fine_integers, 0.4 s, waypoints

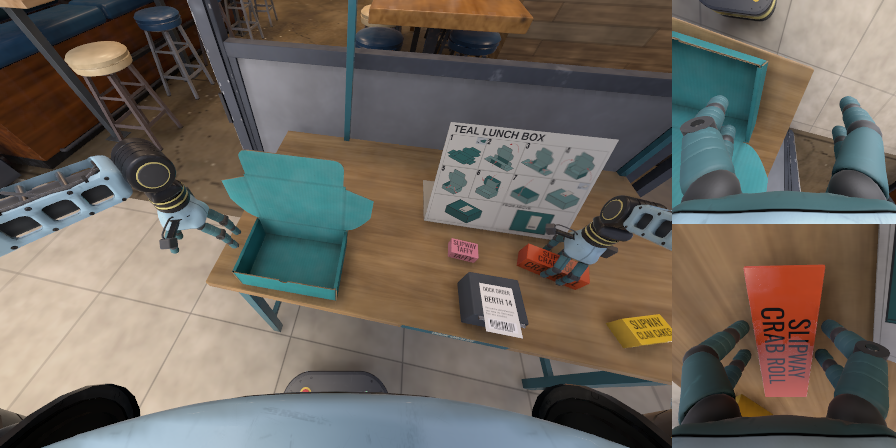R 428 -604 817, -1 0 -100, 86 -50 -1, 75, tips 19 -44 131, 19 47 131, -19 45 131, -19 -48 131. L 424 301 952, 0 0 -100, -10 99 0, 112, tips 19 66 131, 19 -66 131, -19 -66 131, -19 66 131. Base. Head 0 54. Camera 126 -1 1431, 58 0 -81, 0 -100 0
42791,-60402,81726,-27190,-15659,170,7459,1852,-4382,13120,1857,4697,13128,-1857,4471,13099,-1857,-4761,13128,42404,30101,95220,-1572,31376,5,11170,1870,6625,13130,1857,-6632,13084,-1857,-6638,13082,-1857,6631,13078,0,0,0,5,9482

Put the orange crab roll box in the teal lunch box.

42815,-60345,81390,-27216,-15694,138,6066,1852,-3575,13119,1857,3979,13127,-1857,3695,13099,-1857,-4043,13127,42413,30097,95211,-1573,31380,12,11146,1870,6595,13143,1857,-6638,13083,-1857,-6643,13082,-1857,6640,13076,1,18,0,10,9480
